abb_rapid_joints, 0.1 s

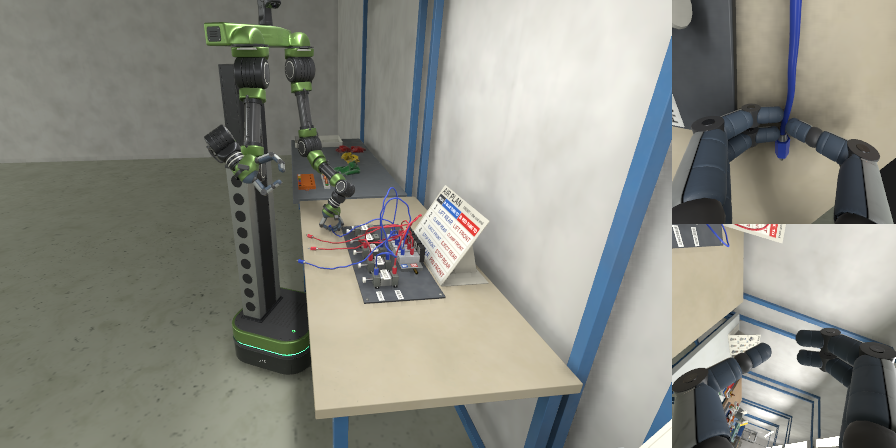R joints 74 13 115 40 -101 -80, 403 -612 461, 97 18 -16, 8 42 91, 24, tips 0 -21 130, 12 20 130, -12 20 131. L joints -34 5 67 32 -92 65, 334 -9 1, -2 11 -99, -83 -56 -5, 3, tips 0 10 129, 12 -9 132, -12 -11 131. Torso joints 840. Base. Camera 956 -1629 804, -32 86 -40, 94 35 0
T_ROB_R: MoveAbsJ [74.5,12.8,114.6,40.2,-100.5,-80.1], vmax, fine, tool0;
T_ROB_R: g_MoveTo 23.9;
T_ROB_R: Set_thumb [0.0,-21.2,129.6];
T_ROB_R: Set_index [11.5,19.8,130.5];
T_ROB_R: Set_middle [-11.5,19.9,130.7];
T_ROB_L: MoveAbsJ [-34.2,4.8,66.5,32.2,-91.7,65.3], vmax, fine, tool0;
T_ROB_L: g_MoveTo 3.1;
T_ROB_L: Set_thumb [0.0,10.3,129.4];
T_ROB_L: Set_index [11.5,-8.9,131.6];
T_ROB_L: Set_middle [-11.5,-10.8,131.4];
Set_torso [840.2];
Set_base [0.0,0.0,0.0];

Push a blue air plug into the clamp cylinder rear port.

T_ROB_R: MoveAbsJ [74.5,12.8,114.7,40.2,-100.5,-80.0], vmax, fine, tool0;
T_ROB_R: g_MoveTo 24.2;
T_ROB_R: Set_thumb [0.0,-21.5,129.1];
T_ROB_R: Set_index [11.5,19.9,130.4];
T_ROB_R: Set_middle [-11.5,20.3,130.4];
T_ROB_L: MoveAbsJ [-34.1,5.0,65.8,32.0,-91.3,65.1], vmax, fine, tool0;
T_ROB_L: g_MoveTo 0.0;
T_ROB_L: Set_thumb [0.0,7.3,127.4];
T_ROB_L: Set_index [11.5,-5.9,129.6];
T_ROB_L: Set_middle [-11.5,-4.8,129.4];
Set_base [0.0,0.3,0.0];
